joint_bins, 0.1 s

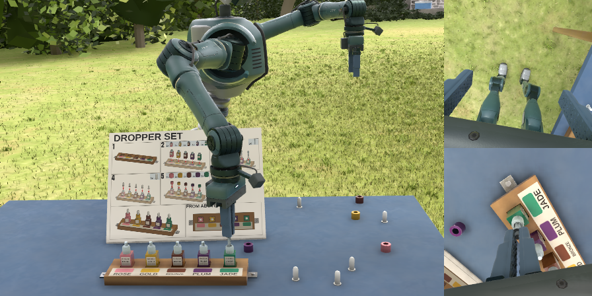R joints 75 113 -116 66 -65 57 -36, 77 -745 106, 0 0 -100, -35 -94 0, 6. L joints 108 23 -94 91 -73 92 -112, 461 62 351, 0 0 -100, 0 -100 0, 110. Torso joints 476. Base. Camera 187 -1943 612, -9 96 -25, 100 8 -4

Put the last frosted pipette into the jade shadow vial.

129 127 126 127 129 127 127 0 128 128 128 128 128 128 128 255 128 128 128 128
